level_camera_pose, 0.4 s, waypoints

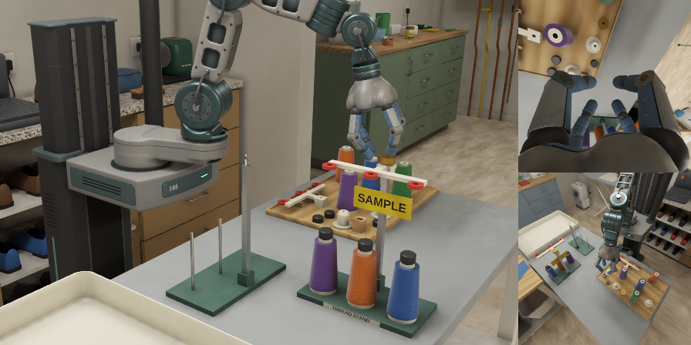R 272 391 1299, 23 97 -8, 47 -18 -86, 45, tips 0 -32 158, 32 0 157, 0 32 157, -33 0 158. Base. Camera 1398, 0 33 94, 100 -1 0
R568598575523597492547482414045t500500500i500500500m500500500r500500500 B500500500

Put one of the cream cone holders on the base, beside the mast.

R575613590500600500545500411045i500500501m500500501r501500500
